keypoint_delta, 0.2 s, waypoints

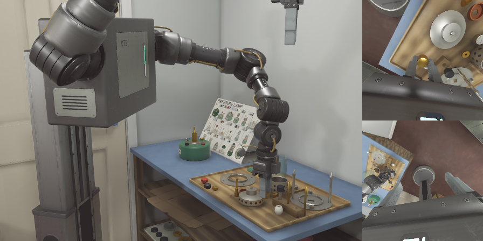R 242 32 906, 0 100 0, -28 0 -96, 110. L 276 557 1266, 0 100 0, 59 0 80, 27. Base. Camera 639, 0 23 97, 100 2 0

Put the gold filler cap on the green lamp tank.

R500500500500499500500499500 L490474535495501499506501503
